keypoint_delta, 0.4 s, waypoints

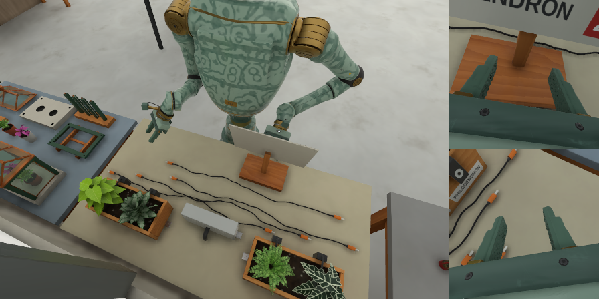R -370 755 573, -65 71 -28, -40 1 92, 49. L 162 813 492, -41 45 -79, -89 -2 45, 68. Base. Camera 902, -4 84 54, 100 4 0

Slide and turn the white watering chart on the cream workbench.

R500500500 L478527461526492477498491502
